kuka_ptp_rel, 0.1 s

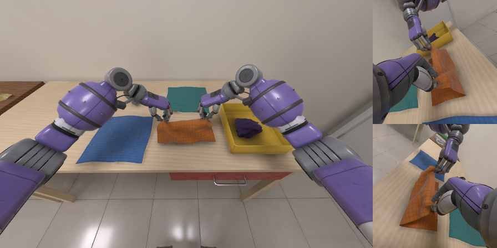R joints 79 29 -39 83 80 -83 -46, 556 -87 904, 0 4 -100, 17 99 4, 0, tips 15 44 122, 22 56 125, 4 53 124, -13 52 121. L joints 78 34 -43 88 82 -79 -41, 542 101 903, 0 -4 -100, -21 98 -4, 0, tips 16 -43 122, 21 -57 125, 4 -55 124, -12 -53 122. Torso joints 412. Base. Head 0 48. Camera 172 0 1290, 67 0 -74, 0 -100 0

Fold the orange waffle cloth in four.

R: PTP_REL {A1 0.40, A2 -0.77, A3 -0.19, A4 -2.19, A5 -0.16, A6 0.34, A7 -1.40}
L: PTP_REL {A1 0.28, A2 -0.77, A3 -0.17, A4 -2.03, A5 -0.12, A6 0.24, A7 -1.34}
